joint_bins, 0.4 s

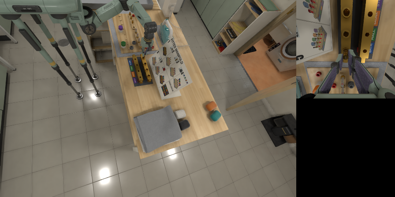R joints -15 115 82 92 65 96 9, 640 -296 110, 0 0 -100, -100 -1 0, 14. Torso joints 617. Base. Camera 315 -983 939, 27 31 -91, 95 -27 19

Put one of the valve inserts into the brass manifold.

126 124 132 135 132 122 126 0 128 128 128 128
